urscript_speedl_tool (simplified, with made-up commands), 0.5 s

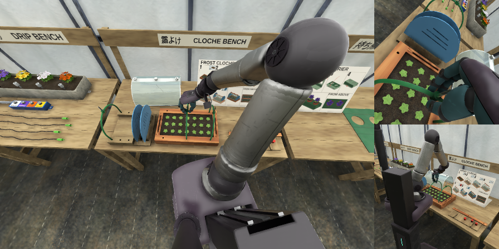R 1 590 435, -1 100 2, -100 -1 9, 9, tips 15 33 125, 24 57 125, 6 58 125, -10 41 61, -21 40 55. Base. Camera 787, 0 86 51, 100 0 0

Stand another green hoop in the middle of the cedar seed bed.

speedl(in_tool([0.000, 0.000, 0.004, 0.00, 0.00, 0.00]), a=5)
rq_move(197)
set_thumb([-0.001, -0.026, 0.003])
set_index([0.002, 0.022, 0.000])
set_middle([-0.002, 0.022, 0.002])
set_ring([0.000, 0.000, 0.002])
set_little([0.000, 0.000, 0.002])
set_base([0.000, 0.000, 0.000])
